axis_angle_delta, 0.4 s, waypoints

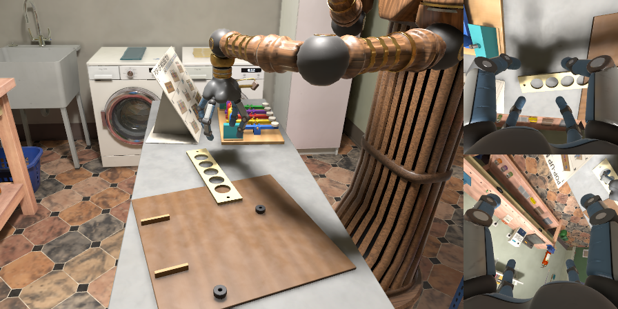R 773 -205 614, 57 3 -82, -1 100 3, 195, tips 0 -110 179, 109 0 179, 0 109 179, -109 0 179. L 637 -15 122, 0 0 -100, -70 72 0, 114, tips 0 68 179, 66 0 179, 0 -66 179, -66 0 179. Base. Camera 897 1077 611, -23 -85 -46, -97 25 3

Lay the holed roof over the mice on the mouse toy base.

right position: 0.0 0.1 0.1; middle: 0.0 0.0 0.0; ring: 0.0 0.0 0.0
left position: 4.6 7.8 -1.9; rotation: 0.05 -0.07 1.00 5.6; gripper: 12.6; thumb: 0.0 0.5 0.0; index: 0.8 0.0 0.0; middle: 0.0 -0.7 0.0; ring: -0.6 0.0 0.0
base: 0.0 0.0 0.0
